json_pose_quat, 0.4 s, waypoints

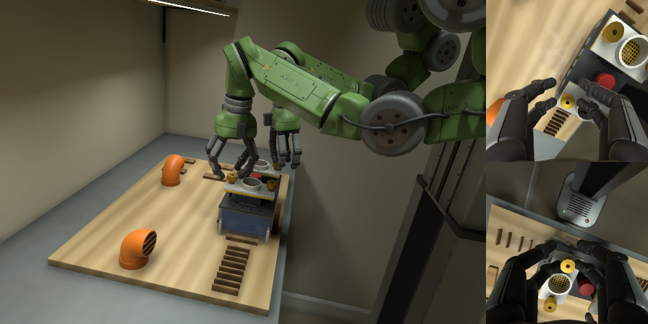R 291 -70 154, -14 -2 -99, -38 92 4, 30, tips 18 -23 147, 18 23 147, -18 18 147, -18 -16 146. L 412 47 158, 4 -8 -100, -88 -48 0, 33, tips 18 25 147, 18 -24 147, -18 -25 147, -18 25 147. Base. Camera 277 735 473, 14 -91 -39, -98 -19 10
{"right": {"position": [0.291, -0.070, 0.154], "rotation": [0.071, 0.197, -0.978, -0.006], "gripper": 0.030, "thumb": [0.018, -0.023, 0.147], "index": [0.018, 0.023, 0.147], "middle": [-0.018, 0.018, 0.147], "ring": [-0.018, -0.016, 0.146]}, "left": {"position": [0.412, 0.047, 0.158], "rotation": [0.026, 0.860, -0.507, 0.040], "gripper": 0.033, "thumb": [0.018, 0.025, 0.147], "index": [0.018, -0.024, 0.147], "middle": [-0.018, -0.025, 0.147], "ring": [-0.018, 0.025, 0.147]}, "base": [0.000, 0.000, 0.000]}

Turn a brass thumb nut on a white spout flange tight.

{"right": {"position": [0.290, -0.067, 0.154], "rotation": [0.074, 0.113, -0.991, -0.017], "middle": [-0.018, -0.007, 0.135], "ring": [-0.018, 0.008, 0.135]}, "left": {"position": [0.411, 0.047, 0.157], "rotation": [0.025, 0.860, -0.507, 0.041], "thumb": [0.018, 0.024, 0.147], "ring": [-0.018, 0.029, 0.148]}}
